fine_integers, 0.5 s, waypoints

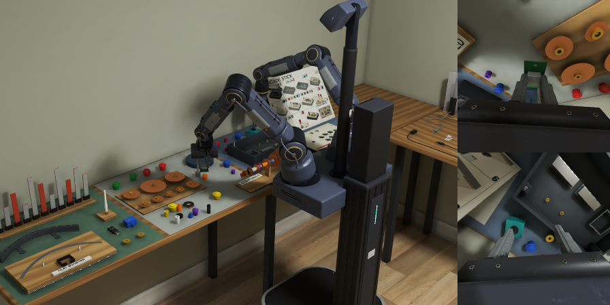R 604 -180 131, 0 0 -100, -71 70 0, 72. L 438 333 103, 33 -24 -91, 60 80 0, 21. Base. Camera -1454 1953 1372, 66 -61 -44, -68 -73 0
60415,-17951,13082,12104,-28966,-47,7173,43795,33298,10330,8638,25983,-1817,2107,0,0,0

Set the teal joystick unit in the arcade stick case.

66730,-19401,11502,7879,-30420,62,7173,46688,20515,10455,12115,24741,-2556,1756,-1,3,0
